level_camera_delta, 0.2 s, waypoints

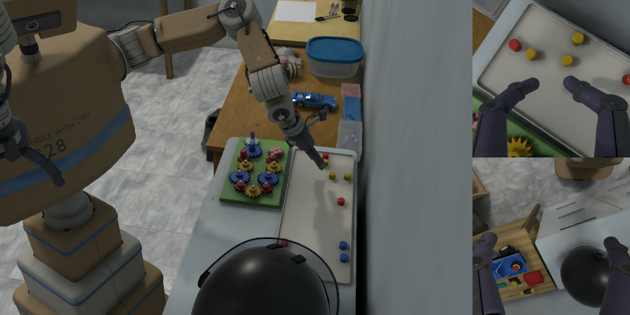R -326 499 546, 0 100 0, 56 0 83, 126, tips 0 -74 146, 0 74 147. L 210 798 1048, 48 85 21, 39 1 -92, 28, tips 0 23 146, 0 -22 146. Base. Camera 856, 0 60 80, 100 0 0

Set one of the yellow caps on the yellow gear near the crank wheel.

R500500500 L544522488499510498501t500501499i500500500 B500500500
